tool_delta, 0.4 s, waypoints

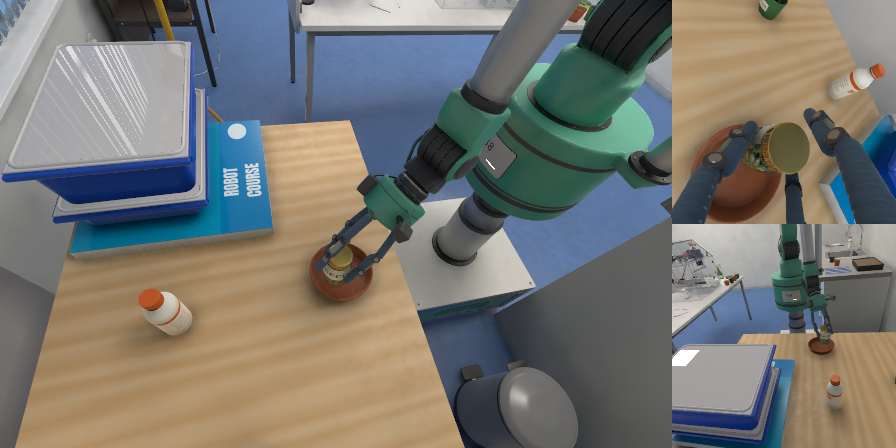R 50 561 267, -59 70 -40, -58 -71 -39, 70. Camera 690, 8 84 54, 100 -10 0

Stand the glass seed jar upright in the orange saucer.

R501481517500501499490
